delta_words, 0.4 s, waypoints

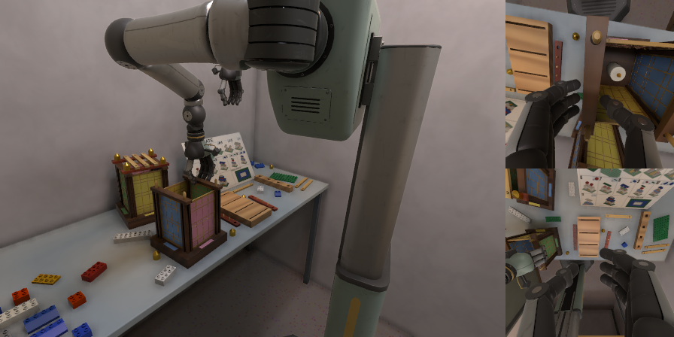R -93 114 1115, 1 100 0, 56 -1 83, 32, tips 0 -26 145, 23 24 146, 0 23 147, -23 23 146. L -181 369 881, 3 100 4, -57 5 -82, 30, tips 0 25 145, 23 -23 147, 0 -23 147, -23 -23 147. Base. Camera 604, 1 34 94, 100 -4 0

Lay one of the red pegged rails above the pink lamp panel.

R right 21 down 47 away 4 cw 17 open 1t500499500i500501500m500501500r500500500 L left 10 up 60 near 17 open 1t500501500i500500500m500500500r500499500 B500500500
